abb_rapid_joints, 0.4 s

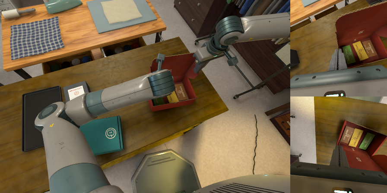R joints 87 37 -102 113 -104 77 68, 568 -160 194, 11 0 -99, -17 98 -2, 2. L joints 53 30 -72 129 32 -102 74, 544 82 184, 50 -6 -86, -15 -99 -1, 2. Torso joints 872. Base. Camera 215 211 781, 40 -14 -91, -21 -98 5
T_ROB_R: MoveAbsJ [87.2,37.0,-101.7,112.9,-103.9,77.3,68.2], vmax, fine, tool0;
T_ROB_R: g_MoveTo 1.8;
T_ROB_L: MoveAbsJ [52.5,29.6,-72.0,129.3,31.7,-101.7,73.5], vmax, fine, tool0;
T_ROB_L: g_MoveTo 1.8;
Set_torso [872.0];
Set_base [0.0,0.0,0.0];

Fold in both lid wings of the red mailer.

T_ROB_R: MoveAbsJ [83.4,37.8,-104.5,124.9,-123.5,78.3,96.5], vmax, fine, tool0;
T_ROB_R: g_MoveTo 0.0;
T_ROB_L: MoveAbsJ [47.1,24.5,-81.6,131.3,8.1,-109.5,89.2], vmax, fine, tool0;
T_ROB_L: g_MoveTo 0.2;
Set_base [0.0,0.1,0.0];
